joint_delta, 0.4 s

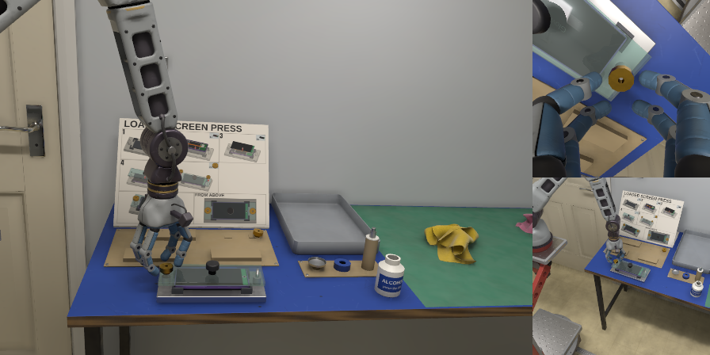R joints 68 40 125 1 15 162, 403 -405 59, 0 1 -100, -62 78 1, 39, tips 18 -28 147, 18 27 147, -18 20 145, -18 -20 145. Torso joints 487. Base. Camera -488 -453 540, 94 -17 -31, -15 -99 8

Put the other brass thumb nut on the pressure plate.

R499497500499503499499t499501499i500500500m500506501r500493502 B500500500
